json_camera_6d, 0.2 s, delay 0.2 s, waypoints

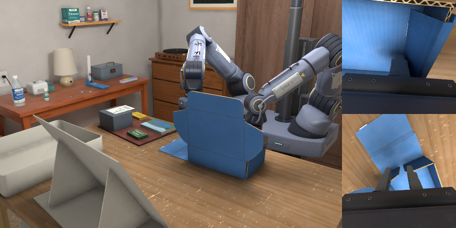R 87 49 1251, 1 94 33, 86 -18 48, 33. L 263 184 1133, -12 98 17, 80 19 -57, 0. Base. Camera 570, -1 -94 -33
{"right": {"position": [0.087, 0.049, 1.251], "rotation": [-0.510, -0.280, 0.813, 0.860, -0.178, 0.478], "gripper": 0.033}, "left": {"position": [0.263, 0.184, 1.133], "rotation": [0.591, -0.071, 0.804, 0.799, 0.194, -0.570], "gripper": 0.000}, "base": [0.000, 0.000, 0.000]}

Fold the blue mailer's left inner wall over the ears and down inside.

{"right": {"position": [0.035, 0.051, 1.286], "rotation": [0.047, -0.334, 0.941, 0.999, 0.002, -0.049], "gripper": 0.003}, "left": {"position": [0.264, 0.194, 1.134], "rotation": [0.584, -0.073, 0.809, 0.805, 0.179, -0.565], "gripper": 0.000}, "base": [0.000, 0.000, 0.000]}
